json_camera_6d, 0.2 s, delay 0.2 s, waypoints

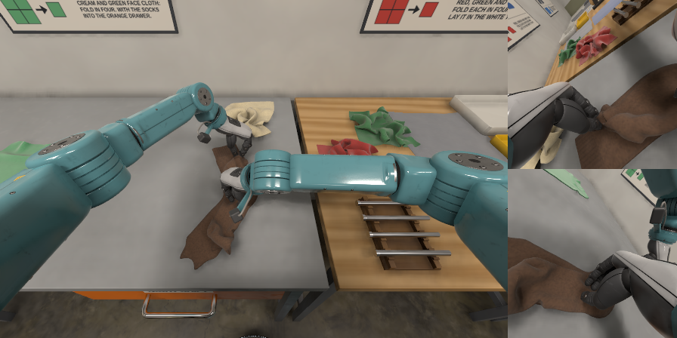R -46 82 567, 0 66 75, -64 -58 51, 12, tips 15 33 124, 21 60 125, 4 61 125. L -46 -46 676, -5 67 74, -94 22 -26, 0, tips 13 -39 125, 21 -50 126, 7 -51 125. Base. Head 0 49. Camera 1318, 0 -66 -75
{"right": {"position": [-0.046, 0.082, 0.567], "rotation": [-0.767, 0.482, -0.423, -0.641, -0.577, 0.506], "gripper": 0.012, "thumb": [0.015, 0.033, 0.124], "index": [0.021, 0.060, 0.125], "middle": [0.004, 0.061, 0.125]}, "left": {"position": [-0.046, -0.046, 0.676], "rotation": [0.340, 0.707, -0.620, -0.939, 0.221, -0.262], "gripper": 0.000, "thumb": [0.013, -0.039, 0.125], "index": [0.021, -0.050, 0.126], "middle": [0.007, -0.051, 0.125]}, "base": [0.000, 0.000, 0.000], "head": [0.001, 0.850]}

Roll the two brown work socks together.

{"right": {"position": [-0.046, 0.083, 0.568], "rotation": [-0.768, 0.479, -0.426, -0.641, -0.576, 0.507], "gripper": 0.013, "thumb": [0.015, 0.032, 0.124], "index": [0.021, 0.059, 0.125], "middle": [0.004, 0.061, 0.124]}, "left": {"position": [-0.050, -0.060, 0.663], "rotation": [0.447, 0.672, -0.591, -0.894, 0.322, -0.311], "gripper": 0.000, "thumb": [0.021, -0.081, 0.102], "index": [0.018, -0.022, 0.110], "middle": [0.005, -0.038, 0.117]}, "base": [0.000, 0.000, 0.000], "head": [0.002, 0.850]}
